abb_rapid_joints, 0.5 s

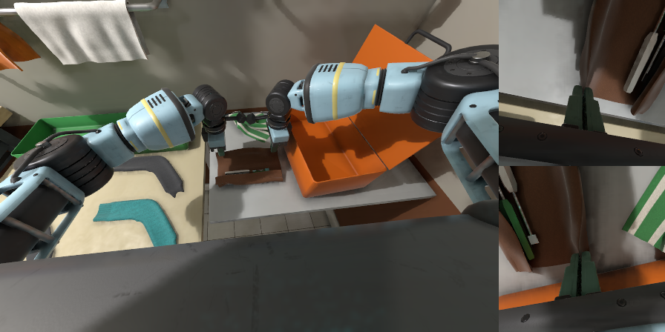R joints 119 22 -116 81 97 -67 -35, 558 -135 826, -1 -1 -100, 100 4 -1, 3. L joints 97 14 -81 74 72 -89 -30, 560 57 826, 0 0 -100, -100 -3 0, 2. Torso joints 416. Base. Head -6 57. Camera 179 -7 1309, 54 -5 -84, -10 -99 0
T_ROB_R: MoveAbsJ [119.3,22.2,-116.0,81.4,97.4,-67.1,-35.4], vmax, fine, tool0;
T_ROB_R: g_MoveTo 2.5;
T_ROB_L: MoveAbsJ [97.2,14.3,-80.9,74.1,71.7,-89.0,-29.8], vmax, fine, tool0;
T_ROB_L: g_MoveTo 2.3;
Set_torso [415.7];
Set_base [0.0,0.0,0.0];
Set_head [-5.8,57.2];

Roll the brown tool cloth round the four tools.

T_ROB_R: MoveAbsJ [124.9,26.0,-117.3,94.1,94.7,-66.2,-26.6], vmax, fine, tool0;
T_ROB_R: g_MoveTo 0.0;
T_ROB_L: MoveAbsJ [98.2,18.3,-79.9,86.9,71.7,-92.6,-21.8], vmax, fine, tool0;
T_ROB_L: g_MoveTo 0.0;
Set_base [0.0,-0.1,0.0];
